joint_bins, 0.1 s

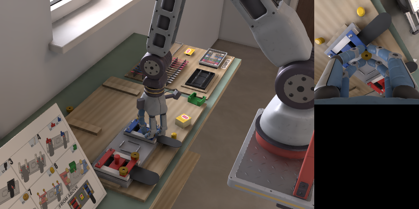R joints -2 38 133 -3 9 -136, 648 13 73, 0 -1 -100, -78 63 -1, 4, tips 18 -11 145, 18 9 144, -18 9 144, -18 -9 144. Torso joints 462. Camera 245 1003 899, 30 -77 -56, -91 -40 6

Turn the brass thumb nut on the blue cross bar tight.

128 128 128 128 128 128 30 128 128 128 128 129 128 128 128 128 128 128 128 128
